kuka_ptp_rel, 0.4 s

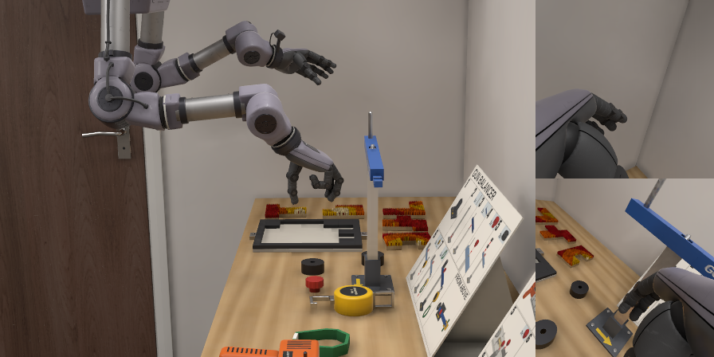R joints -6 21 102 40 -59 -17, 440 -312 215, -2 16 -99, 94 33 4, 62, tips 15 8 125, 24 85 126, 5 85 126, -11 40 66, -27 37 59. L joints -17 8 135 149 57 -86, 465 261 414, 81 -13 -58, -31 -93 -22, 96, tips 15 12 123, 26 -105 124, 5 -106 125, -16 -106 122, -40 -102 103. Torso joints 727. Base. Camera 479 -2003 650, -8 97 -23, 100 7 -3

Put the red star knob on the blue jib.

R: PTP_REL {A1 4.39, A2 -5.96, A3 -16.72, A4 -1.45, A5 6.89, A6 -20.45}
R: GRIP(62.1)
